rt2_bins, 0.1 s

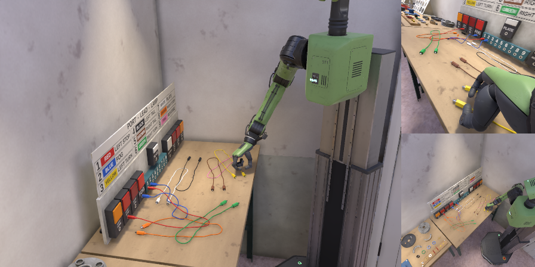R 182 -357 22, 11 31 -94, 96 -28 2, 7, tips 18 31 106, 18 63 107, 6 43 73, -10 40 65. Base. Camera 1206 825 877, -51 -77 -39, -82 57 -4

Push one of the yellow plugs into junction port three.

0 129 128 123 126 129 125 237 128 126 129 128 130 129 128 128 129 128 128 129 128 128 128
